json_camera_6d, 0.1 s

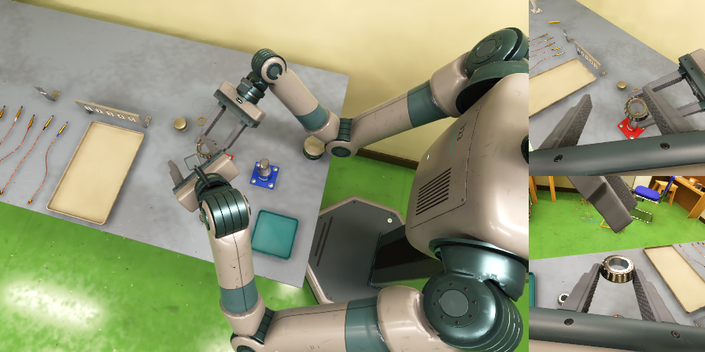R -148 -75 854, -61 74 27, -74 -66 13, 55. L -178 -54 762, -43 -46 78, 77 -64 5, 86. Camera 1000, 0 -34 -94
{"right": {"position": [-0.148, -0.075, 0.854], "rotation": [-0.275, 0.116, -0.954, -0.741, -0.658, 0.134], "gripper": 0.055}, "left": {"position": [-0.178, -0.054, 0.762], "rotation": [-0.477, -0.618, -0.625, 0.767, -0.640, 0.048], "gripper": 0.086}}

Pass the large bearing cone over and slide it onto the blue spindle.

{"right": {"position": [-0.079, -0.068, 0.880], "rotation": [-0.196, 0.065, -0.978, -0.855, -0.500, 0.138], "gripper": 0.045}, "left": {"position": [-0.176, -0.054, 0.760], "rotation": [-0.475, -0.622, -0.622, 0.767, -0.640, 0.054], "gripper": 0.086}}
